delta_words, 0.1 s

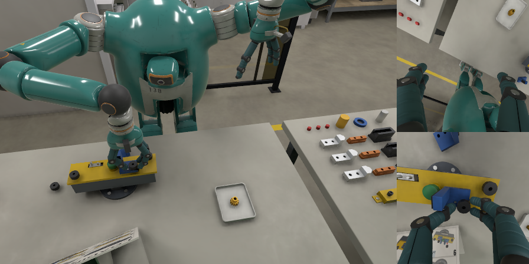R -183 584 455, -1 100 1, 94 0 34, 25, tips 0 -22 146, 12 21 146, -12 21 147. L 188 396 689, 0 100 -1, -81 -1 -59, 126, tips 0 75 145, 12 -74 147, -12 -74 147. Base. Camera 1548, 1 70 71, 100 -2 0

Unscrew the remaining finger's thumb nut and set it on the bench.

R up 1 tipaway 0 close 7t500503500i500497500m500497500 L right 0
